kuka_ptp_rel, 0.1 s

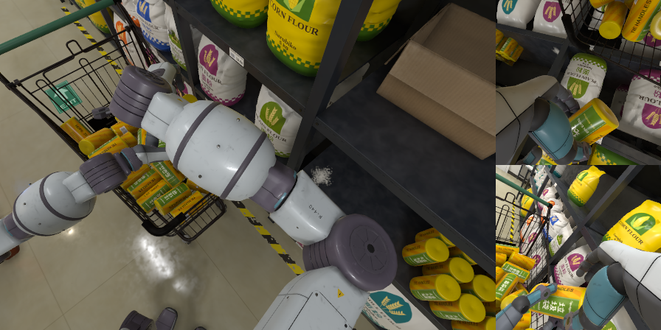R joints 90 21 -74 111 37 -80 52, 684 147 1136, 23 0 -97, 84 50 20, 76, tips 22 11 153, 30 107 155, 6 107 155. L joints 23 34 -25 128 5 -41 -98, 683 158 1055, 97 13 21, -23 76 61, 52, tips 21 -21 153, 30 -93 154, 6 -94 154. Torso joints 527. Base. Camera 349 -226 1675, 42 19 -89, 44 -90 2

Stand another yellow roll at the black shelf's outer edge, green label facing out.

R: PTP_REL {A1 -1.05, A2 0.09, A3 -0.18, A4 -0.43, A5 -1.01, A6 0.95, A7 0.39}
R: GRIP(78.1)
L: GRIP(37.2)
